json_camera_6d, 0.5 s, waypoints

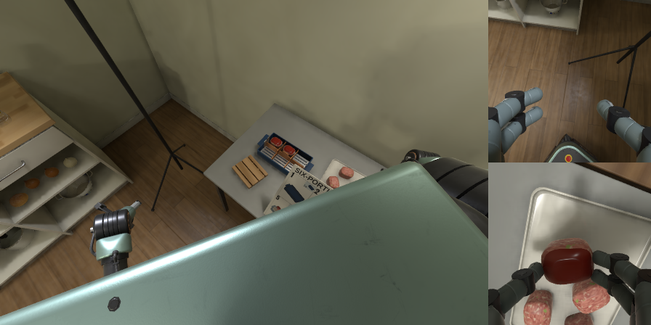R 585 106 837, 0 47 88, -31 84 -45, 51, tips 0 -36 146, 12 32 146, -12 31 147. L -429 195 697, -41 15 90, 57 -73 38, 59, tips 0 39 145, 12 -37 147, -12 -38 147. Base. Camera 877, 0 -46 -89
{"right": {"position": [0.585, 0.106, 0.837], "rotation": [0.950, 0.276, -0.146, -0.312, 0.838, -0.447], "gripper": 0.051, "thumb": [0.000, -0.036, 0.146], "index": [0.012, 0.032, 0.146], "middle": [-0.012, 0.031, 0.147]}, "left": {"position": [-0.429, 0.195, 0.697], "rotation": [-0.714, -0.666, -0.215, 0.566, -0.730, 0.382], "gripper": 0.059, "thumb": [0.000, 0.039, 0.145], "index": [0.012, -0.037, 0.147], "middle": [-0.012, -0.038, 0.147]}, "base": [0.000, 0.000, 0.000]}

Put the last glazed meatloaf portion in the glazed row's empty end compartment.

{"right": {"position": [0.530, 0.070, 0.837], "rotation": [0.769, 0.568, -0.294, -0.639, 0.676, -0.367], "gripper": 0.035, "thumb": [0.000, -0.032, 0.145], "index": [0.012, 0.029, 0.146], "middle": [-0.012, 0.028, 0.146]}, "left": {"position": [-0.429, 0.195, 0.698], "rotation": [-0.715, -0.666, -0.214, 0.566, -0.730, 0.382], "gripper": 0.059, "thumb": [0.000, 0.040, 0.145], "index": [0.012, -0.037, 0.146], "middle": [-0.012, -0.037, 0.146]}, "base": [0.000, 0.000, 0.000]}
